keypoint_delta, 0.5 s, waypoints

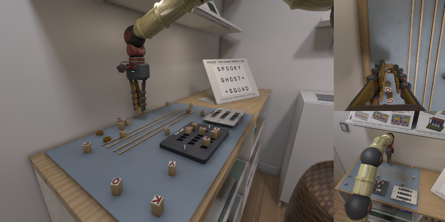R -121 184 656, 0 100 0, 83 0 -56, 17. Camera 261, -1 31 95, 100 3 0

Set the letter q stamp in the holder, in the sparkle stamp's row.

R641489378506499497496499502
